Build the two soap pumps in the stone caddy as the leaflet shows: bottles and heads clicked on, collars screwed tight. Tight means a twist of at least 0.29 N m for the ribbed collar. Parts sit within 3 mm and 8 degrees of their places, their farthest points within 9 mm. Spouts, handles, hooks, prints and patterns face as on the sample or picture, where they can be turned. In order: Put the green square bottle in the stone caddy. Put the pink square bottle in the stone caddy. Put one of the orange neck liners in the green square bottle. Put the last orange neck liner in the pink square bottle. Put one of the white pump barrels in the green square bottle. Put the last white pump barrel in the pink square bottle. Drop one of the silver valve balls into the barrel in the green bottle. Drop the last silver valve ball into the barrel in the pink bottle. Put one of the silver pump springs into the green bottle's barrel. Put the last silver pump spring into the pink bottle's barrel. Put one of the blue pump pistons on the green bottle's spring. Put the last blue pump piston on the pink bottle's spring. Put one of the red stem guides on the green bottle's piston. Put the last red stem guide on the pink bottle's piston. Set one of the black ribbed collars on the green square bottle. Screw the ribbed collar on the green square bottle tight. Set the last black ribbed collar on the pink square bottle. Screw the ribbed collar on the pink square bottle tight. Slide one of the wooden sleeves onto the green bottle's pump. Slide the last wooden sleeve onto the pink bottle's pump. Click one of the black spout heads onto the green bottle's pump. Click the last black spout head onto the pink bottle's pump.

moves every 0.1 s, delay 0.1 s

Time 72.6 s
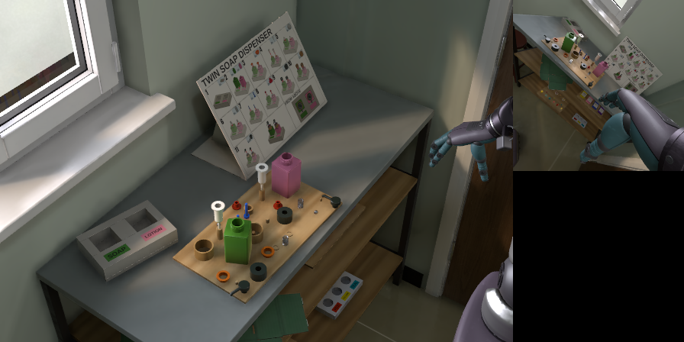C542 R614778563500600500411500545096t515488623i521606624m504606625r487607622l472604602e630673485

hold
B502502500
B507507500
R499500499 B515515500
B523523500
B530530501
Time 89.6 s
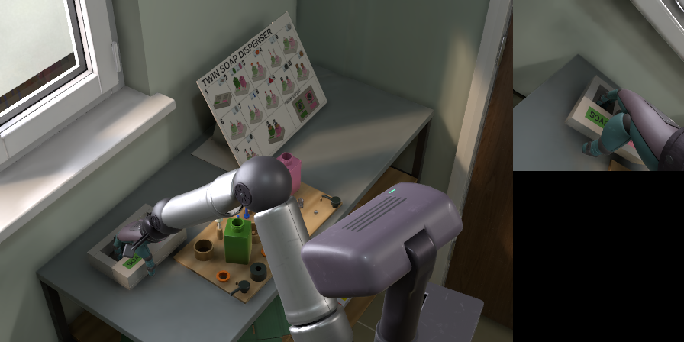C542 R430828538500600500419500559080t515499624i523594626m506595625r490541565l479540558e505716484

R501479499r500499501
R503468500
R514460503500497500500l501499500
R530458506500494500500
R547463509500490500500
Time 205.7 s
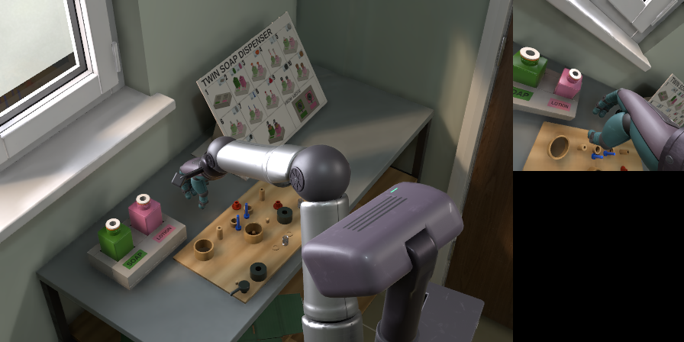C542 R468802564500600501441499581030t515524624i523568626m506569625r490540566l478539560e529707480

R568514492499505500500t500503500
R568515492500505500500t501509498i500495499m500494499r500500499l501500499
R567514492500505500500t500502500i500499500m500499500r500499500l501500500
R567514491500505500500r500499500
R566515492500505500500i500502500r500500501
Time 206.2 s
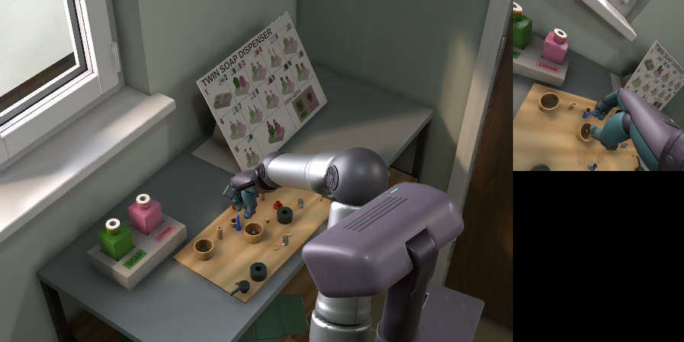C542 R497809561500600501448499585018t515531624i523564625m506564625r490540566l479539559e544704476

R558522492r500501500
R547530494500503500500
R530530496
R515525498
R505515499
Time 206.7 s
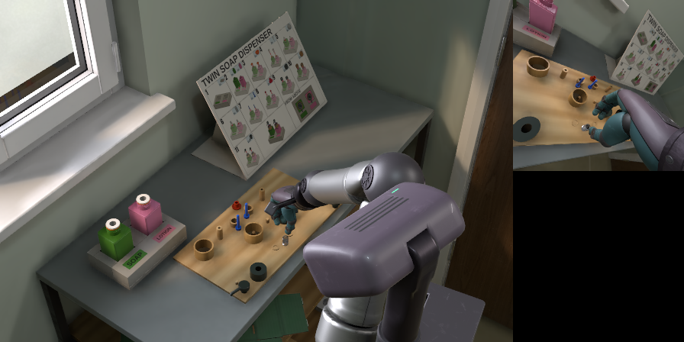C542 R518819559499600501452499588021t515529624i523565625m506565625r490540566l479539560e558707476

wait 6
R500500499
hold
hold
R499507499
R499513499
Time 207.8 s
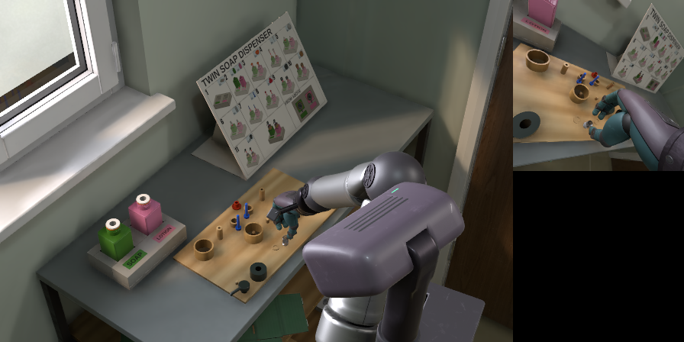C542 R518822559500600500452499588022t515529624i523565625m506565625r490540566l479539560e559709478

R499517499
R500516500
R500512500
R500509500
hold
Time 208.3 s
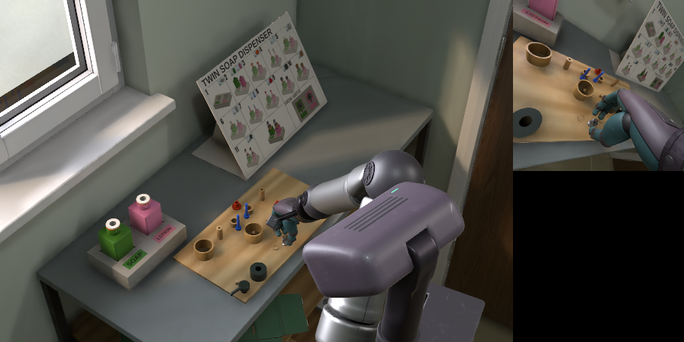C542 R518828559500600500452500588022t515529624i523565625m506565625r490540566l479539560e560711482

hold
hold
hold
Rt500505500i500496500m500495500
hold
Rt500505500i500496500m500495500
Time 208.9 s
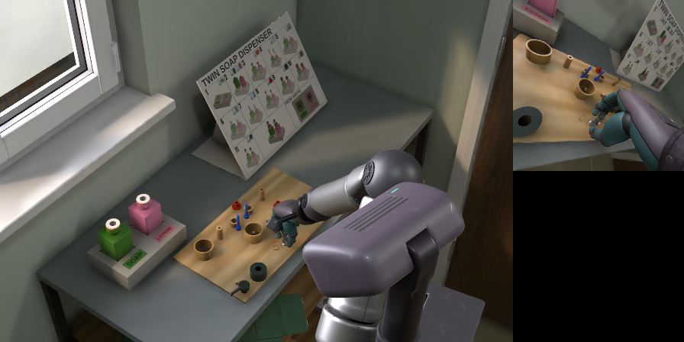C542 R518829559500600500452499588018t515531625i524563625m506563625r490540566l479539560e560712483

Rt500505500i500496500m500495500
Rt500505500i500496500m500495500
Rt500505500i500496500m500495500
Rt500501499i500499500m500499499
Rt500505498i500498499m500498498r500500499l500500499
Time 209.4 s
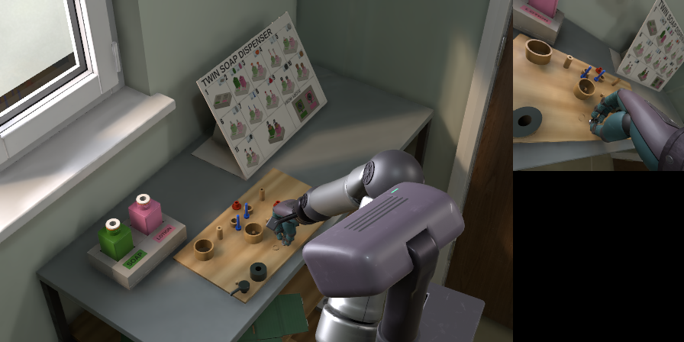C542 R518829559500600500452499588007t515535625i524559626m506557626r490540566l479539560e560712483

Rt501510497i499497499m500497498r500500497l500500498
Rt501512496i499495498m500495498l500500497
Rr500500497
Ri499493498m500495498r500500497l501500497
Rm500495498r500500497
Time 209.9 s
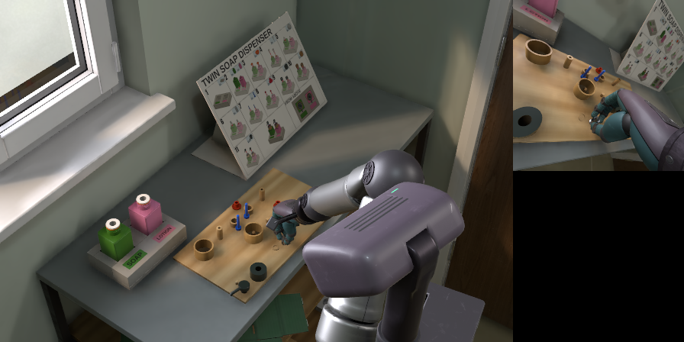C542 R518829559500600500452499588005t515538624i524559625m506556625r490540563l479539557e560712483

Rr500500497l501501498
Rr500500497l500500498
hold
R500499499r500501497l500500498
R500495499
R500488499
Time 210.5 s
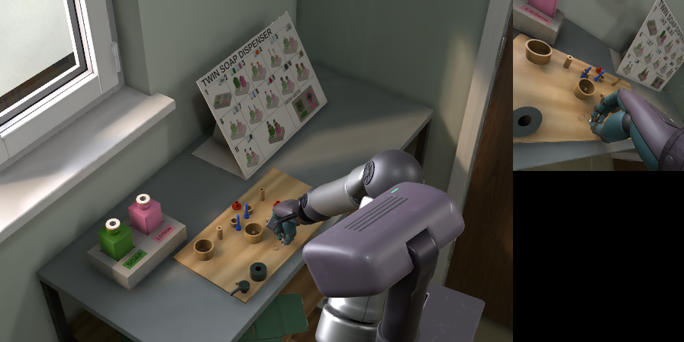C542 R518829559500600500452499588005t515537624i524559625m506556625r491541558l479540553e560712483

R496476498r499501499l500501499
R490467498
R472464496500498500500
R454468494500496500500r500501499l500501499
R441473492499494500500
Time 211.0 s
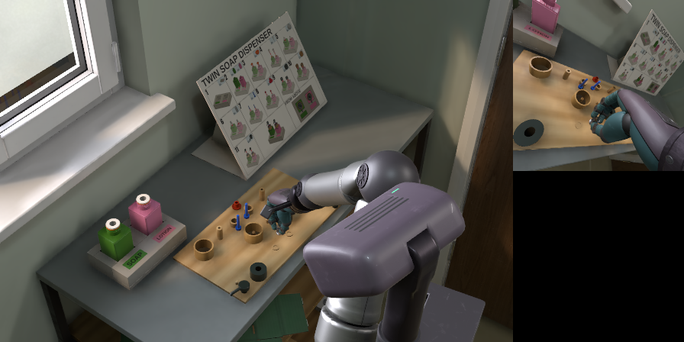C542 R513818558500600500451499587005t515537624i524559625m506556625r490542557l478541552e556707477

R436476491500494500500
R435476491500493500500
R434477490500493500500
R434477491500493500500
R434478491500493500500
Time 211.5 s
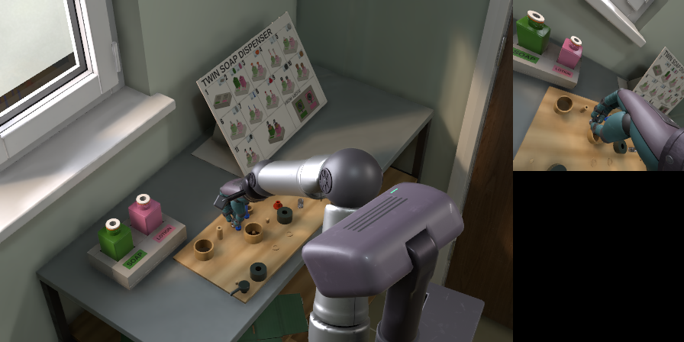C542 R485808555500600500443500582005t515537624i524559625m506556625r490542556l478542551e541703473

R435477491500493500500
R435477491501492501500
R435477491501492501500
R435477491500493501500e475506506
R435478491500493500500e474508508
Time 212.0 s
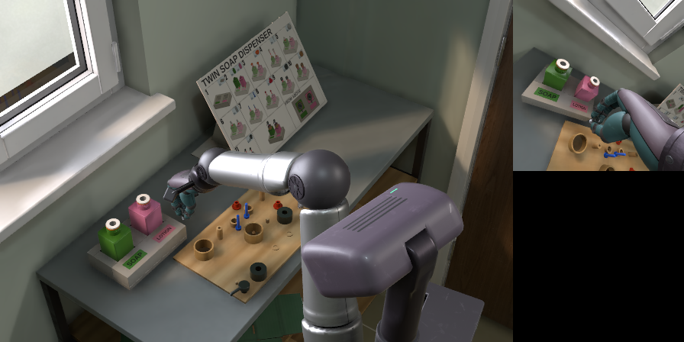C542 R457799551500600500434499575005t515537624i524559625m506556625r490542556l478542551e528703473

R435478491500493500500
R435477491501493500500t502510497i498493497r500501500
R436479491500493501500
R442492491500495501500
R452506493500496501500
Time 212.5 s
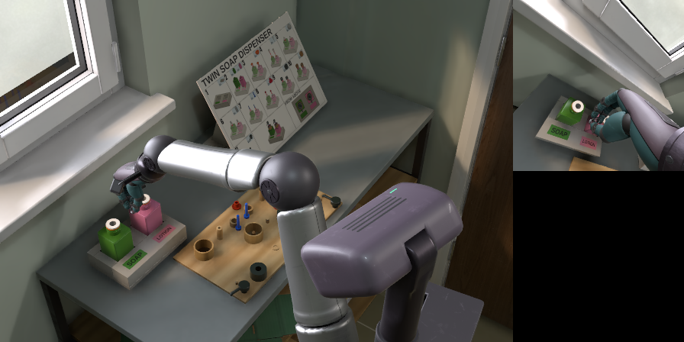C542 R429790548500600500427500568005t516537624i524558625m506556625r490543556l478542551e516707476

R469517495
R485518498
R496513499
hold
Rt501510497m500497499
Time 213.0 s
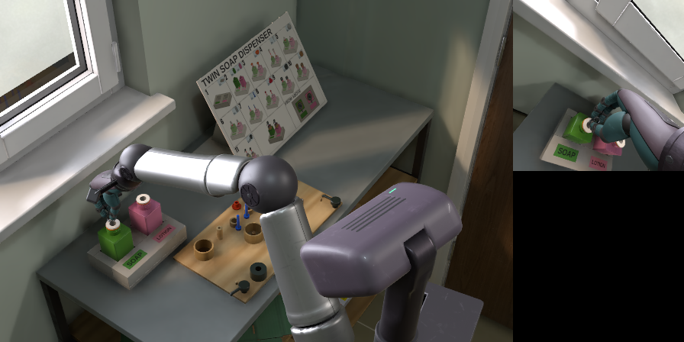C542 R418796546499600500425499566005t516537624i524558625m506556625r490543556l478542551e507712480

hold
hold
hold
Rt500507498i499495498m500498499
R502499500
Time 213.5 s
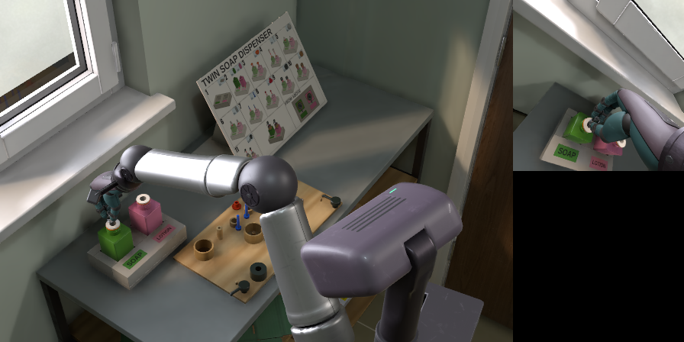C542 R418796546499600500425499566005t516537624i524558625m506556625r490543556l478542551e507712480

hold
Rt501507498
hold
R501499499
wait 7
R501501500494500494500
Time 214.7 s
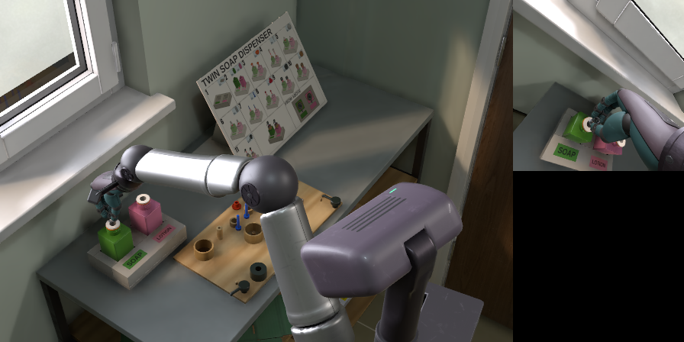C542 R419796546499600500425499566006t515536624i524558625m506556625r490543556l478542551e508712480

R501503502489500489500
R499505503485500485500
R497505504485501484500
R496504503487500486500
R497503502490500489500
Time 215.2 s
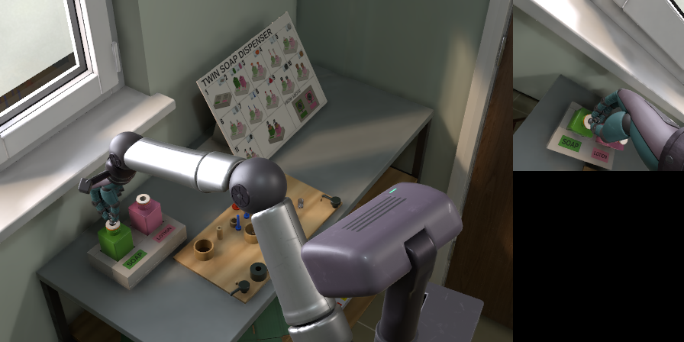C542 R419797547514598486427520565006t515536624i524558625m506556625r490543556l478542551e502719486

R498501502494500493500
R499500502
R499500501500500499500
R500500501502500502500
R502500499506500507500
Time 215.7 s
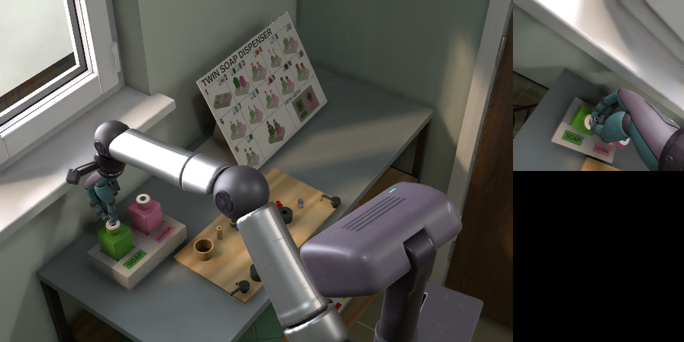C542 R418798547524594477429533563006t515537624i524558625m506556625r490543556l478542551e496726489

R504500497510500512500
R506500494513500515500
R507501494514500516500
R506502494513500514500
R505502495510500511500
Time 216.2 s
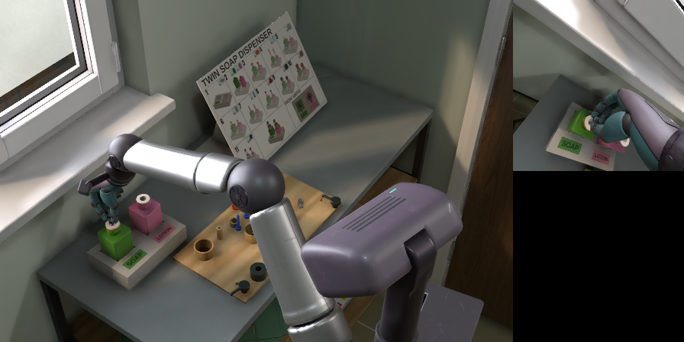C542 R418799547509599490426513566006t515536624i524558625m506556625r490543556l478542551e503717484

R504501497
hold
hold
hold
hold
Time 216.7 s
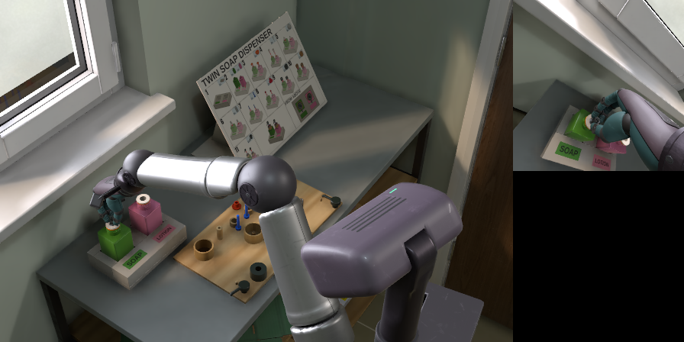C542 R419800546499600499425500566006t515536624i524558625m506556625r490543556l478542551e507713481

hold
Rt501504499i500498499m500499499
Rt500501500i500499500m500499500
Rt500498500i500502500m500502500
Rt500496500i500504500m500504500
Rt500493500i500508500m500509500r500499502l500499501
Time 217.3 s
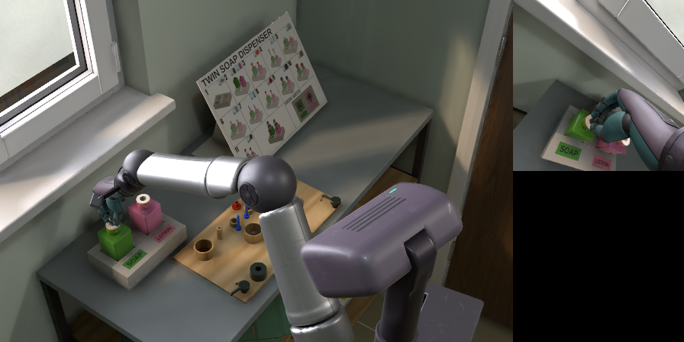C542 R419800546499600499425500566008t515535625i524559625m506557625r490543556l478542551e507713481

Rt500493500i500507500m500508500r500500504l501497503
Rt500496500i500502501m500505500r500499504l501498505
Rr500498506
Rr500498505l500500502
Rr500499504l500501503
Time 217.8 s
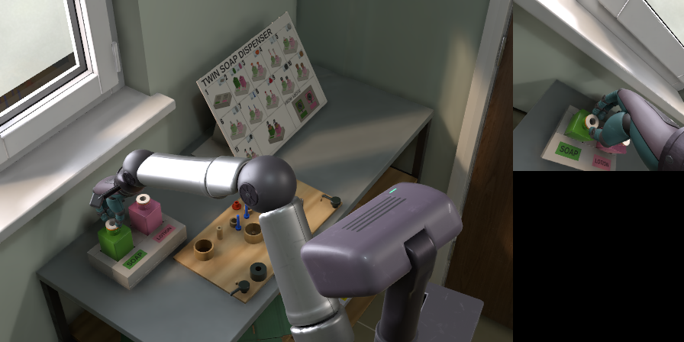C542 R419800546499600499425500566022t515528624i524566626m506566625r490542561l479539555e507713481

hold
Rr500500502l500500503
R501496499
R501490500
R509485503
